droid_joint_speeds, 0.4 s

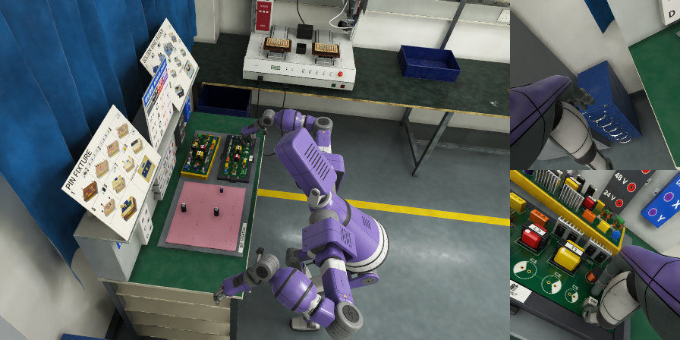R joints 127 101 -97 91 92 -49 -6, 441 -576 44, -1 -1 -100, 100 -9 -1, 11, tips 15 29 124, 15 66 125, 6 44 69, -10 40 65. L joints 78 104 -23 129 -96 75 -131, 420 380 197, 0 0 -100, -97 -26 0, 96, tips 15 12 123, 21 -106 124, 4 -106 125, -13 -107 122. Torso joints 300. Base. Camera 373 950 1480, 1 -68 -73, -100 -7 6

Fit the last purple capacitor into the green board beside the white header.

[0.04, 0.01, 0.17, 0.01, -0.01, -0.21, 0.01, 0.90, 0.000, 0.000, 0.000, 0.000, 0.000, 0.000, 0.000, -0.001, 0.008, 0.000, 0.000, 0.000, 0.00, 0.00, 0.00, 0.00, 0.00, 0.00, 0.00, 0.00, 0.000, 0.000, 0.000, 0.000, 0.000, 0.000, 0.000, 0.000, 0.000, 0.000, 0.000, 0.000, 0.000, 0.000, 0.000, 0.000]
